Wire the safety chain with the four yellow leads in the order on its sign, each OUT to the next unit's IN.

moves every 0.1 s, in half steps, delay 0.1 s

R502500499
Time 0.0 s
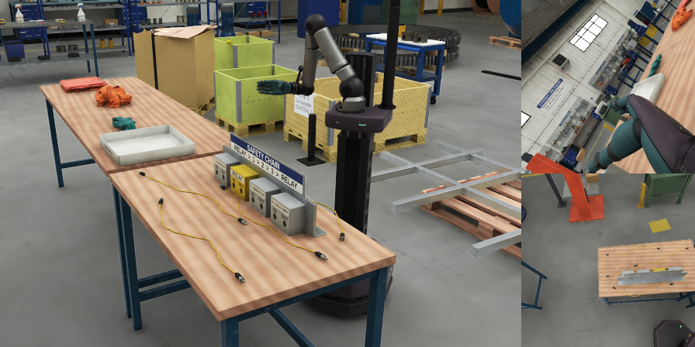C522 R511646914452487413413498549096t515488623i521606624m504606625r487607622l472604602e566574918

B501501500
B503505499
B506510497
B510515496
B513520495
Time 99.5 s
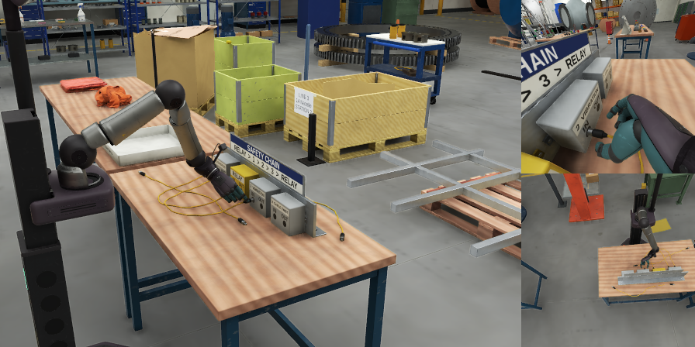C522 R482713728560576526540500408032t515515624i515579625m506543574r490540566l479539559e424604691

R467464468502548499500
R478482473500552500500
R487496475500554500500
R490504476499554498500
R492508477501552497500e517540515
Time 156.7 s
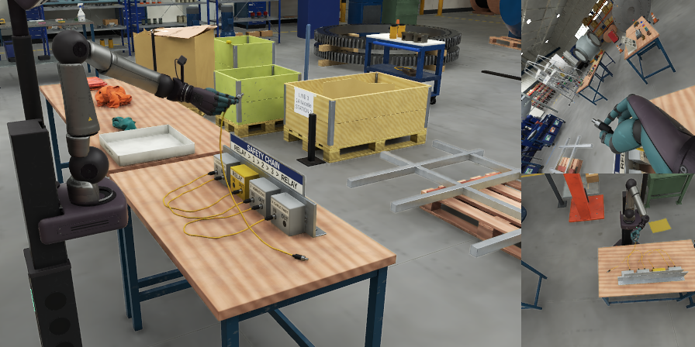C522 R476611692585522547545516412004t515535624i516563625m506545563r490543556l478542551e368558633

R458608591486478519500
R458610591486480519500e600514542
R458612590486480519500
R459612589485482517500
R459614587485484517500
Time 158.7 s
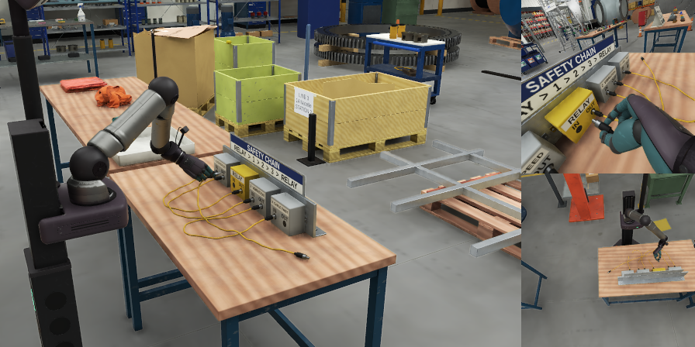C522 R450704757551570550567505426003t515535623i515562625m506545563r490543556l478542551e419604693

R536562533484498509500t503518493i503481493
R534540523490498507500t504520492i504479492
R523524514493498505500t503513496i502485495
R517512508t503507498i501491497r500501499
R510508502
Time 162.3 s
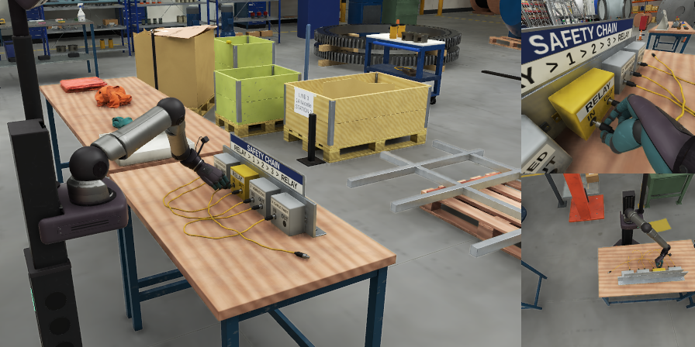C522 R464719768544579542567501426002t514536623i515562625m507545563r490543555l478542551e423622699

Rt505519493
hold
hold
R502496506502508499500t506520492i503477491
R501496508502514499500t506522491i503475490
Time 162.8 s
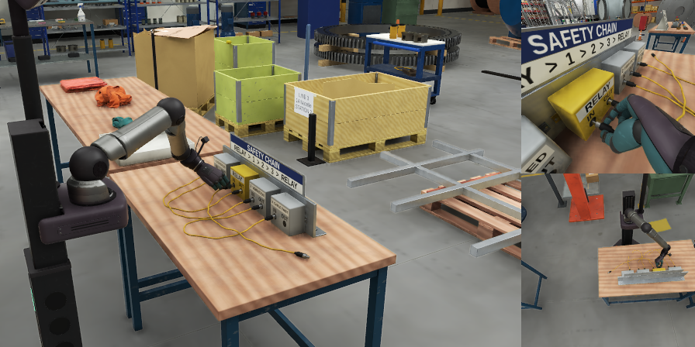C522 R464719767545579542567501426002t514537623i517562625m506545563r490543555l478542551e423622699

R508496514502514499500
R513496516
R522494521
R525494524
hold
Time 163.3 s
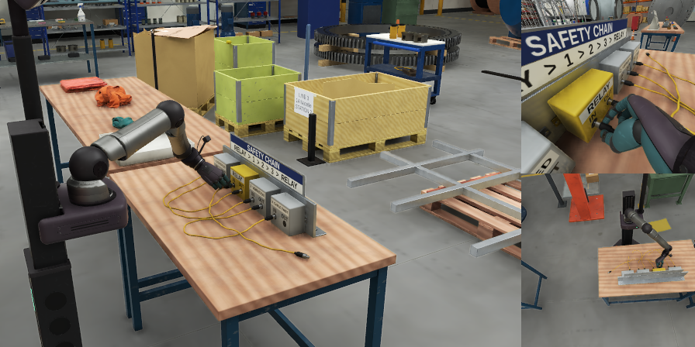C522 R465718768547579538562501421001t514537623i519562625m506545563r490543555l478542551e422625700

R518496516t504522490
hold
hold
hold
R509498507
R505498502
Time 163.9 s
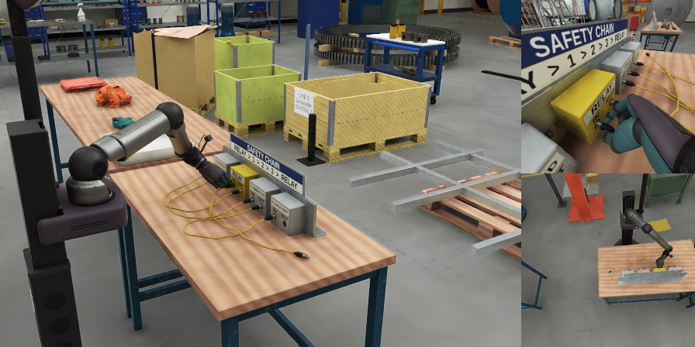C522 R466718769547580537561501421001t512538623i518563625m506545563r490543555l478542551e421626701

R500498496
R496496491
R496496491
hold
hold
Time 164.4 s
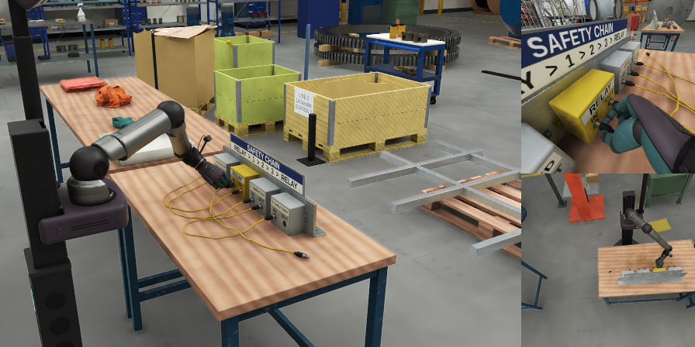C522 R465718769548579538562501421002t515537623i519561625m506545563r490543555l478542551e422625700

hold
hold
Rt501512496i500487496
Rt500499500i499500500
Rt500498500i500502500
Rt500496500i501504500
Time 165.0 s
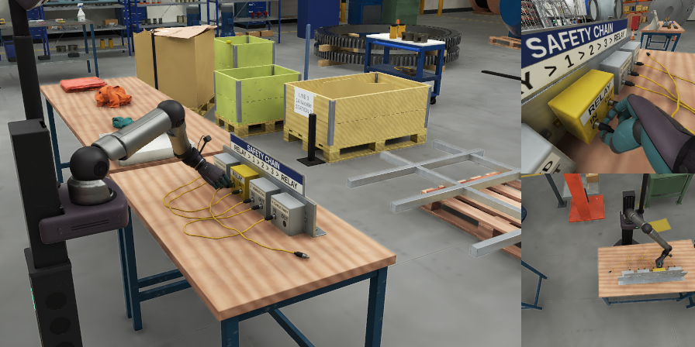C522 R465718768548579539562501421003t515536624i519562626m506545563r490543555l478542551e422624700

Rt500488500i500510500m500499503r500499502l500499501
Rt500482501i498516500m500499507r500496504l501497503
Ri496511500m500498507r500499505l500499504
Rm500500506r500499503l500499503
Rm500500505r500500506l500501504
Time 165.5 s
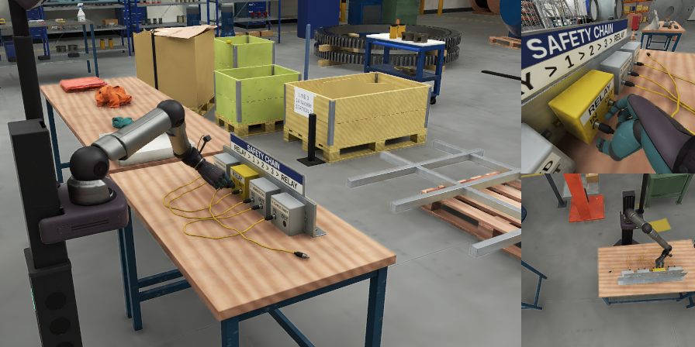C522 R465718768548579539562501422027t515519624i518577626m506543569r490540559l478540554e422624700

Ri499500500l501499504
Rr500500504l501499504
Rr500500502
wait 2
R494492496500502500500
R485480491500506500500
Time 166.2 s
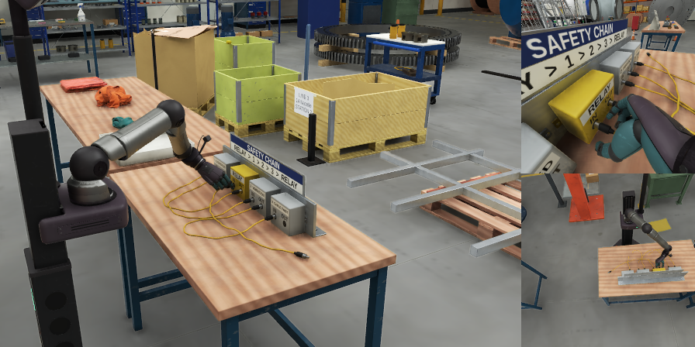C522 R465718768548579539562501422030t515516625i515578626m506543574r490540566l479539559e422624700

R474460479500514500500
R463438459501522497500
R469430433501530497500
R489436403501536497500
R517454382501538497500
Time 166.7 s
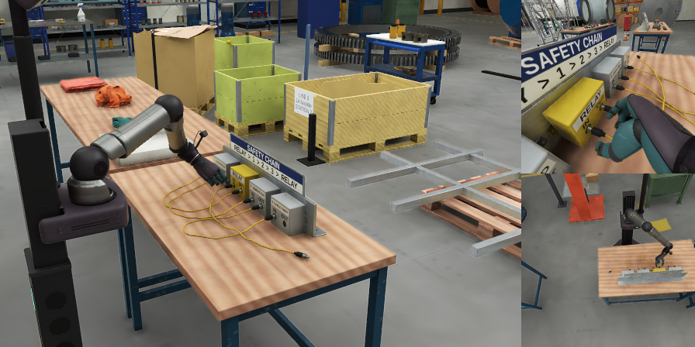C522 R461711764551578535555501416030t515516625i515578626m506543574r490540566l479539559e421618699

R542474369501536497500
R559490367501534497500
R569498365498532496500
R571502366499530498500e547482437
R573504365499530498500
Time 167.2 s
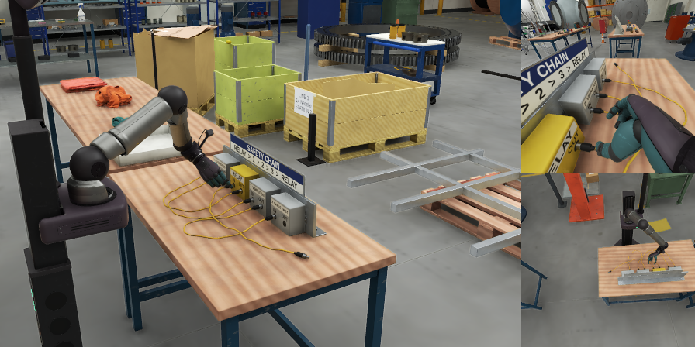C522 R468705740560577523534501406030t515516625i515578626m506543574r490540566l479539559e427609689

R573504365501530497500
R575504364501530497500
R573506365501530497500
R574506367501528497500
R574504367501528497500
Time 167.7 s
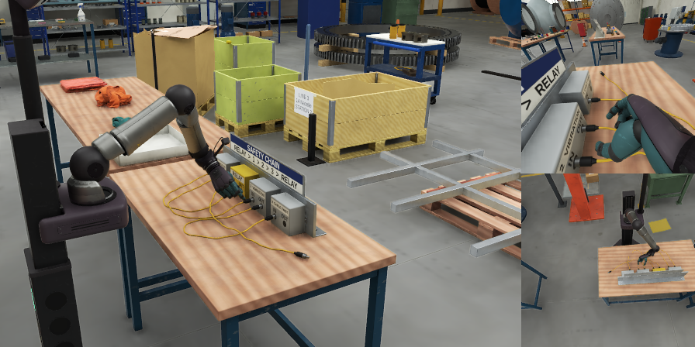C522 R482707715564576511516501401030t515516625i515578626m506543574r490540566l479539559e435606676

R574504367501528497500
R573504365501530497500
R573504365501530497500
R574504367501530497500
R573504365499530498500
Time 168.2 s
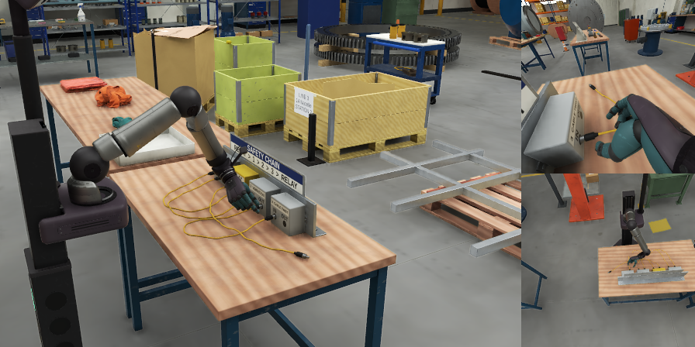C522 R497708690566575499497502400030t515516625i515578626m506543574r490540566l479539559e440605664

R574506367499530498500
R576506366498530496500
R574506367500530496500
R573510369500530496500
R563516382501528497500
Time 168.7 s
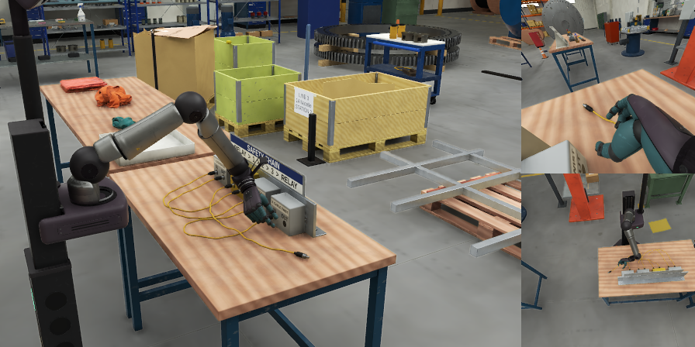C522 R511709664566574486477501403030t515516625i515578626m506543574r490540566l479539559e445607654

R553526404501526497500
R538530432501522497500
R521532458501518497500
R510528478
R502522490500508500500
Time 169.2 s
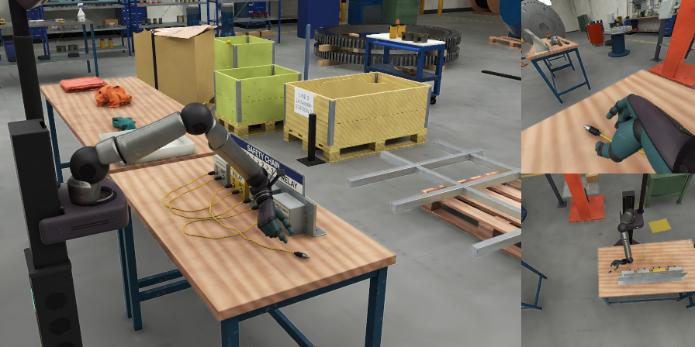C522 R521714647564573475462502408030t515516625i515578626m506543574r490540566l479539559e450614647

R500516496
R500510500500504500500
hold
hold
hold
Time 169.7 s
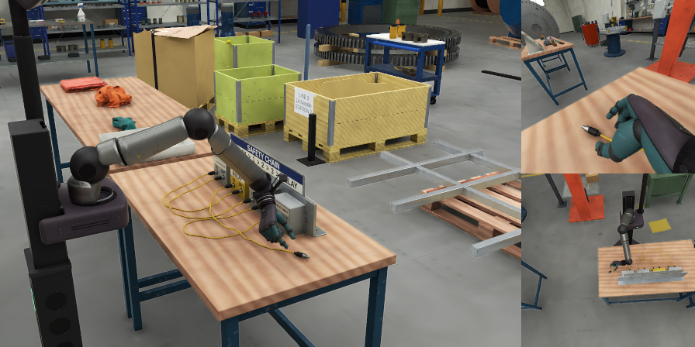C522 R522717645563573473458503409030t515516625i515578626m506543574r490540566l479539559e451618648

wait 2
R509506492t500505500i499495500
R520516485
R534530477t500505500i500494500
R539538475t500505500i500494500
R536542476t500504500i500493500
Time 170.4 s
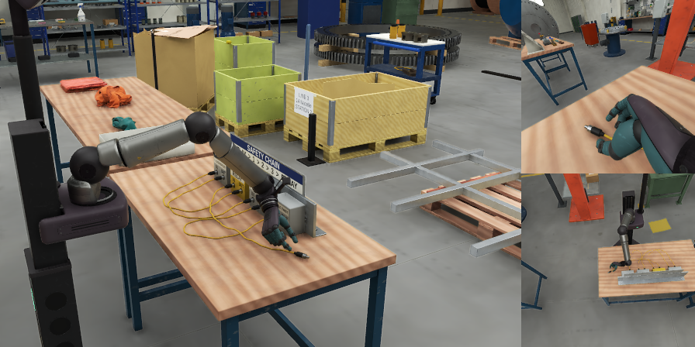C522 R525720644563573473458502409022t515521625i515572626m507543574r490540566l479539559e452620647

R527540482t500504500i500493500
R515528489t500505500i500493500
R507516495t500505500i501493500
Rt500505500i501493500
Rt500505500i501493500
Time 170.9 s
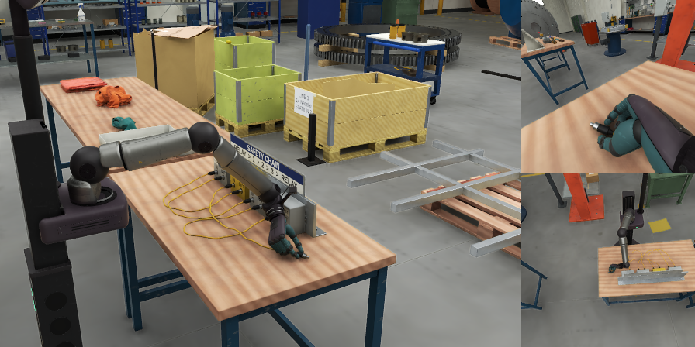C522 R530726641563573473458503409010t515528625i515562626m507543574r490540566l479539559e454628647

Rt500505500i501493500
Rt500501499i500497499
Rt500508497i501491496r500500499l500500499
Rt501516495i502485493m500500497r500500497l500500497
Rt501513497i502489496l501500497
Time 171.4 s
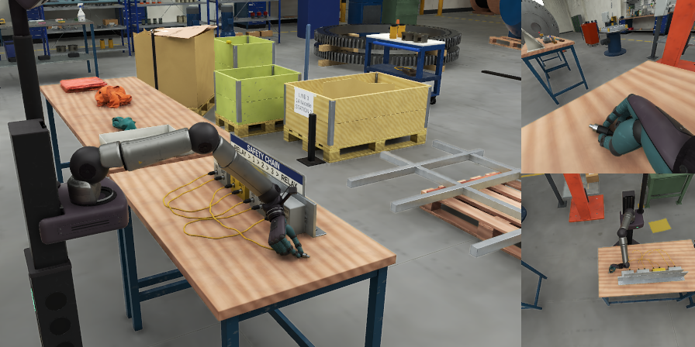C522 R530726641563573473458503409005t515530624i516557625m507543574r490540565l479539559e454629647

Rt501510498i502492498m500500497r500500497
Rm500500497r500500497l501501498
Ri501491497m500500497l501501498
Rm500500497r500500497l500500498
Rm500500497r500500497l500500498
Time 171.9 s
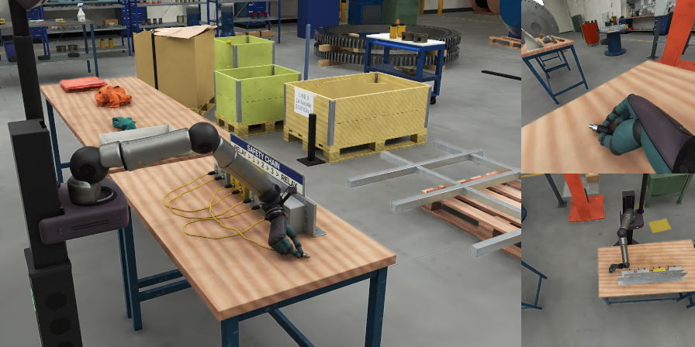C522 R530726641563573473458503409004t515531624i516557626m507544569r490540561l479540555e454628647

hold
Rm500500497r500501497l500501498
hold
hold
R497500499m500501498r499501499l500501499
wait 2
R490486496500498500500r500502499
R479468492500492500500
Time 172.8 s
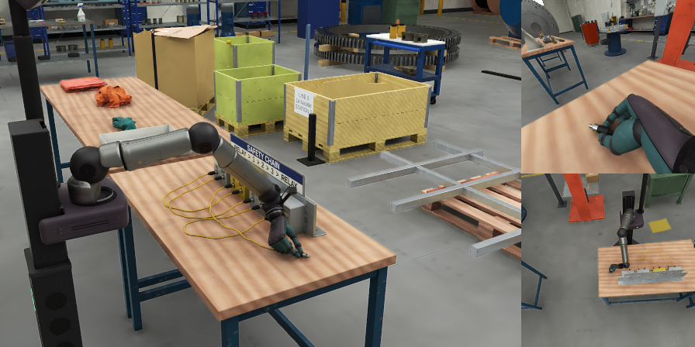C522 R529726641563573473458503409005t515531624i516557626m507545563r490542556l478541551e454628647

R460440489500480500500
R444420491500468500500
R431420505498458501500
R423434524498452501500t501511497i502489496
R424456545498448501500t501513496i502487495
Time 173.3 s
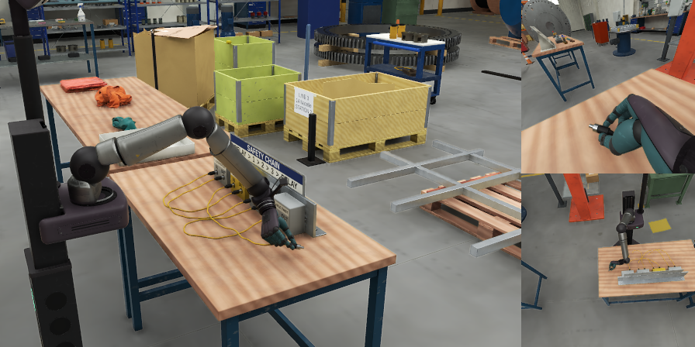C522 R523716640566573481470503405005t515531624i516557626m507545563r490543556l478541551e450613643

R425474560499446503500t502515495i503485494
R427486570499446503500t501513496i502487495
R430492575499444503500t502515495i503485494e471458512
R432494576499444503500t501509498i501491497e475466513
R437498577499444503500e479472511
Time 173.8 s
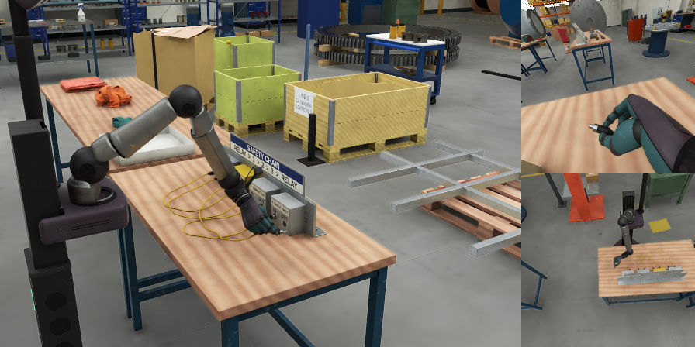C522 R509711652568573504505501400005t515531624i516557625m507545563r490543556l478541551e442598645

R449504574499446503500e486484513
R467514570498448501500
R492526562498454501500
R512536554499460503500
R525534539499468503500
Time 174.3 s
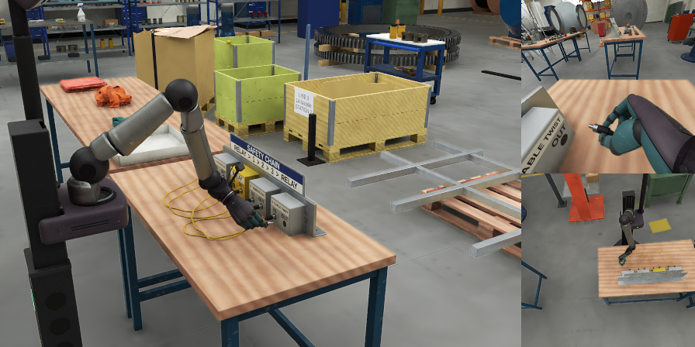C522 R501712667562574526539500408005t515531624i516557626m507545563r490543556l478541551e440595647

R528530525500478500500
R521522515500486500500t502510497i502490497
R517514508t502509497i502491497
R510508504500494500500
R506504504
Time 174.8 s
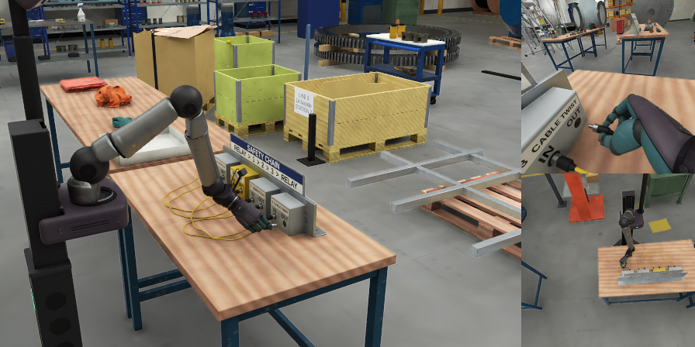C522 R505718673556575534552500415005t515531624i516557626m507545563r490543556l478541551e443600648

R503502501t501509498
hold
hold
hold
R510498502
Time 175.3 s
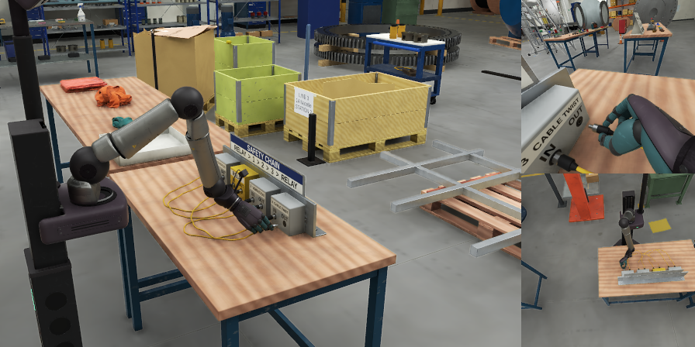C522 R506719673556575535554500416005t515531624i517557626m507545563r490543556l478541551e444601648

R518498507
R527498512
R530498514
R526498511
R519500509
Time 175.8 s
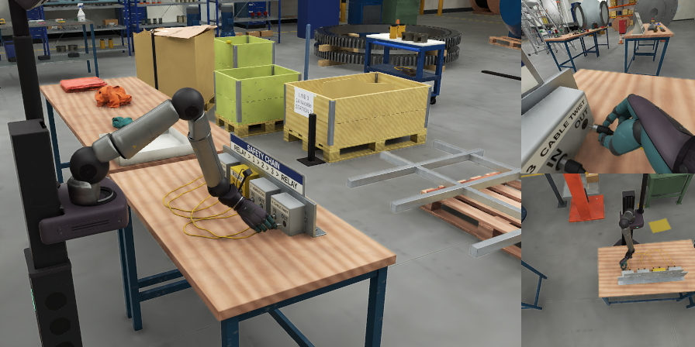C522 R510719675556575535554500416005t515531624i517557626m507545563r490543556l478541551e444602648

R513500505
R508498503
R507498501
R505498502
Rt503509498
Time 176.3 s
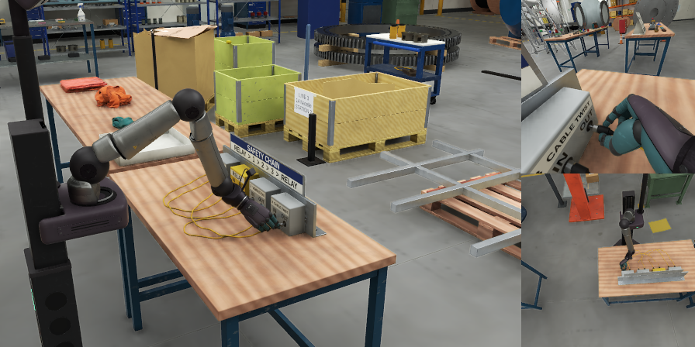C522 R512719676556575535554500416005t515531624i517557626m507545563r490543556l478541551e444603649

Rt504511497i501489496
Rt504514496i501487495
Rt504516495i502486494
Rt504517495i503484494
Rt504519494i503482493
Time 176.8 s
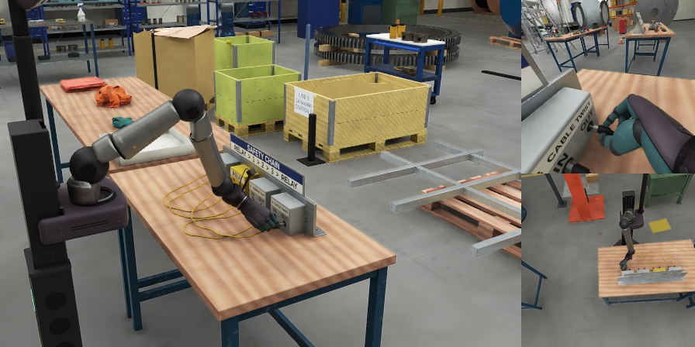C522 R513719676556575535554500416004t515531624i516556625m507545563r490543556l478541551e444603649

Rt504520493i503481492
hold
hold
R501496502502506499500t505524491i505476489
R502496506502510499500t505525490i505475488
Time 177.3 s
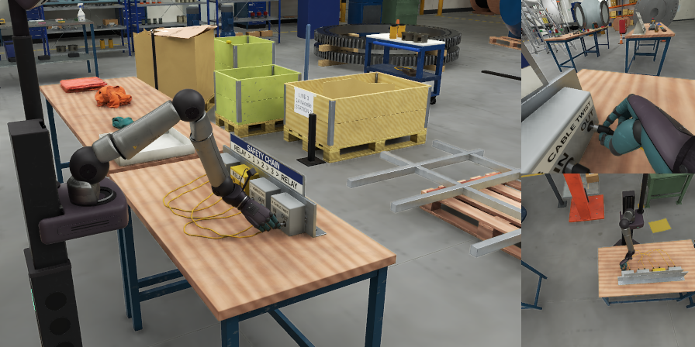C522 R513719677556575535554500416004t515532624i516557625m507545563r490543556l478541551e444603649

R507496512500512500500
R514496518500508500500t505525490
R519496525
R522498526
R521496524
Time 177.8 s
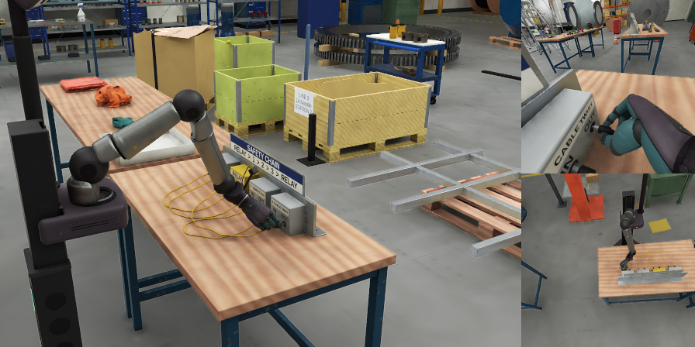C522 R514718678557576532549500413003t514533623i516557626m507545563r490543556l478541551e445604651

Rt504524491i505473487
hold
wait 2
R506498508
R502498504
R497498497
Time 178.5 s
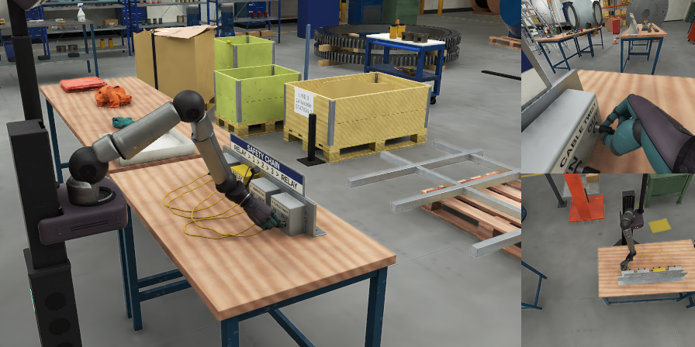C522 R515718679557576531548500412003t512533623i516558626m507545563r490543556l478541551e445605652

R494498492
hold
hold
hold
hold
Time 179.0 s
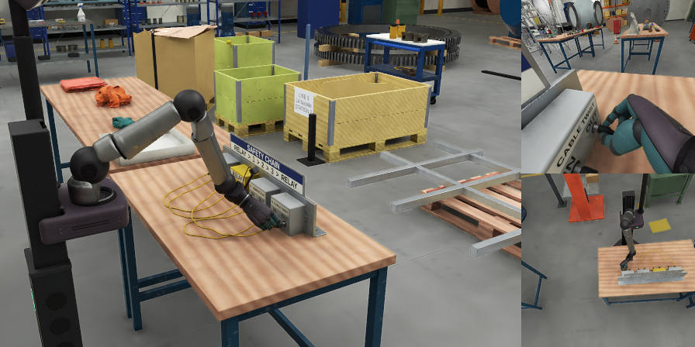C522 R514718678557575532549500413003t514532624i517557626m507545563r490543556l478541551e445604651

hold
R497498497t501513496i502486495
Rt500501500i500501500
Rt500498500i500502500
Rt500496500i500504500
Rt500491499i499512499m500500502r500499502l500499501
Rt500483500i499519500m500497504r500496503l501497503
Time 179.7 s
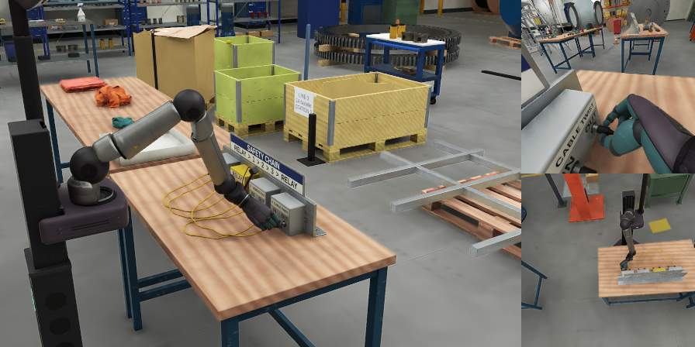C522 R514718678558575532549500413008t515529624i517559626m507545563r490543556l478541551e445604651

Rt500489500i499515500m500499507r500499505l500498505
Rm500500506r500499503l500499503
Rm499501506r500501505l500500502
Rm499500504l501500502
Rm500500503
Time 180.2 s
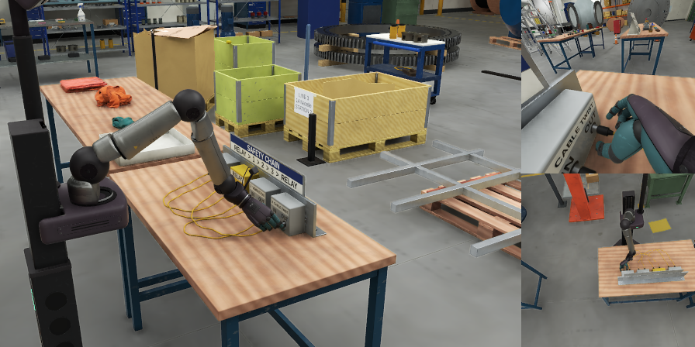C522 R514718678557575532549500413030t515516624i515577626m506544571r490541561l478539555e444604651

Rr500500502
R494492496l500500502
R488482492
R477464486r500499501l500500502
R461446480
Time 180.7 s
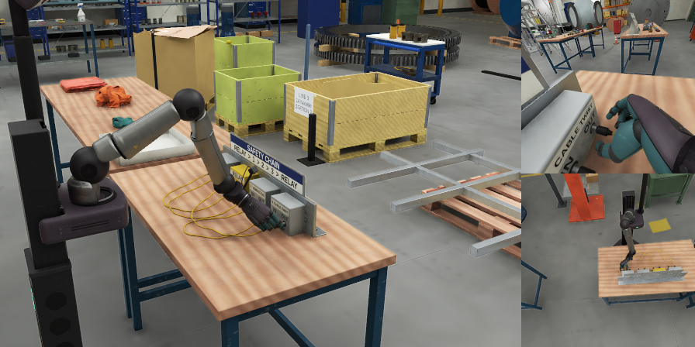C522 R513717677557575533549500413030t515516624i515577626m506544574r490541565l478539559e444603651

R446430471
R432416463
R423406457
R417402453
R417404453
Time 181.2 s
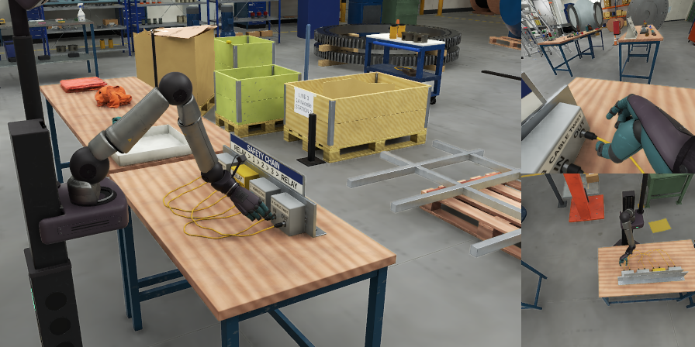C522 R502703671558575533549500413030t515516624i515577626m506544574r490540566l479539560e436590647

R420410456
R432422463
R446438471
R464458481
R477476488
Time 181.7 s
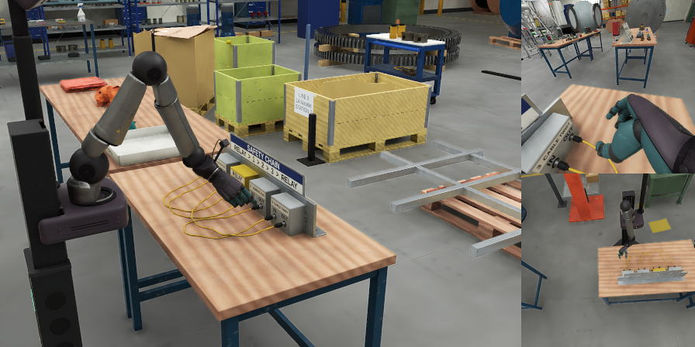C522 R489688664558575533549500413030t515516624i515577626m506544574r490540566l479539560e419574641

hold
hold
hold
hold
hold
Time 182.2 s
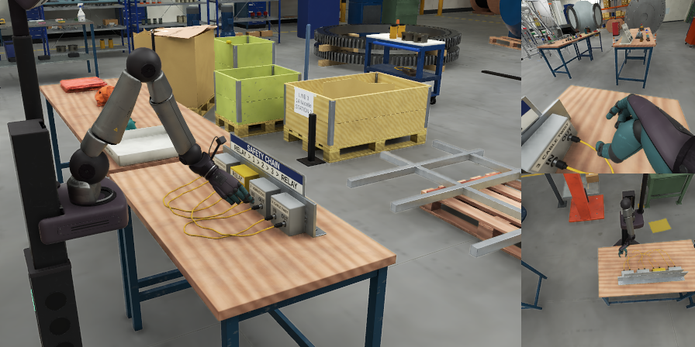C522 R487686663557575533549500413030t515516624i515577626m506544574r490540566l479539560e415571640

hold
hold
hold
hold
hold
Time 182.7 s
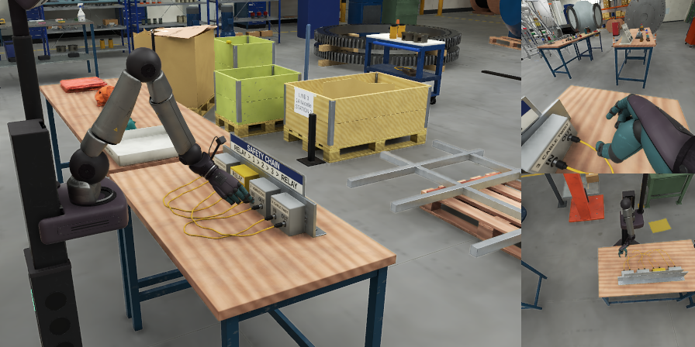C522 R487686663557575533549500413030t515516624i515577626m506544574r490540566l479539560e415571640

done
